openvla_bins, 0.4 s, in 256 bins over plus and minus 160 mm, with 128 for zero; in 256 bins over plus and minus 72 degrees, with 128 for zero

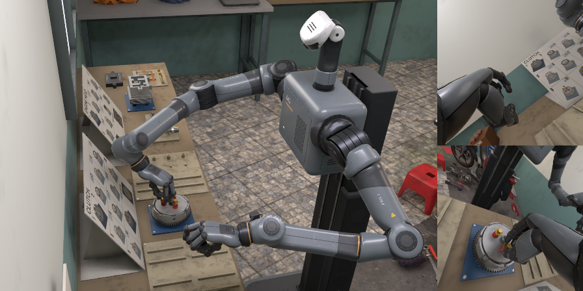R -188 173 1643, 2 85 53, 97 13 -23, 11, tips 17 33 123, 25 60 125, 6 61 125, -13 40 67. L -71 277 1307, -68 63 37, 73 54 42, 13, tips 17 -26 108, 26 -67 110, 6 -44 75, -13 -40 67. Base. Camera 1154, 4 -83 -55

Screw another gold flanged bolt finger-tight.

127 129 129 128 123 124 17 128 127 128 128 123 128 128 128 127 128 128 128 128 128 128 128 128 128 35 128 128 128 128 128 128 128 128 128 128 128 128 128 128 128
